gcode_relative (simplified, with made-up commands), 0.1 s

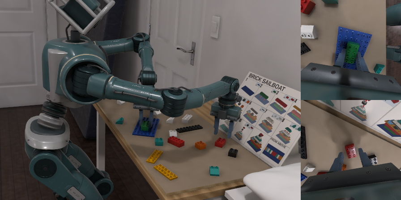R 598 -241 63, 0 1 -100, 69 -72 -1, 46. L 322 -55 44, 0 1 -100, -92 40 0, 31. Base. Camera -66 -1416 650, 27 91 -33, 96 -27 5

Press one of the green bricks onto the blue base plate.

T2 G91 G1 X-0.2 Y0.4 Z-1.6 A0.0 B0.0 C0.0 S20.5
